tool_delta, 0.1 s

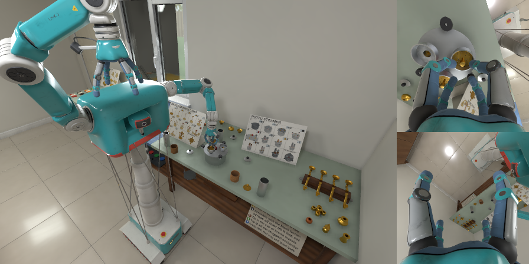R -232 183 530, 0 100 0, 61 0 79, 126, tips 0 -73 123, 72 0 123, 0 72 123, -72 0 123. L 90 782 1053, 1 100 0, -38 0 -92, 36, tips 0 24 123, 25 0 123, 0 -25 123, -25 0 123. Base. Camera 970, 0 55 84, 100 0 0

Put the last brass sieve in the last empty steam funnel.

Rt500500500i500500500m500500500r500500500 L500500488500500522501t500500500i500500500m500500500r500500500 B500500500
